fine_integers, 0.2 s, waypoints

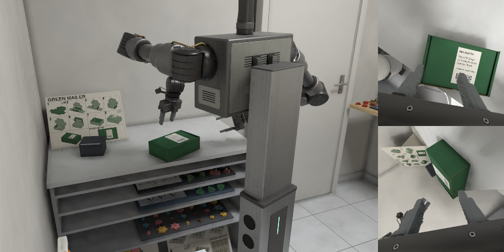R 385 -209 137, 56 78 -29, -41 -5 -91, 60. L 477 75 200, 34 4 -94, 12 -99 0, 60. Base. Camera -796 932 728, 74 -58 -34, -62 -78 -1
38509,-20934,13680,-16703,8386,-2187,6002,47703,7520,20011,-30717,-1786,-5445,6022,0,0,0

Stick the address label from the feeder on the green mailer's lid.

38516,-20982,13628,-16703,8395,-2183,6002,47705,7672,20209,-30709,-1782,-5378,6022,-2,0,1
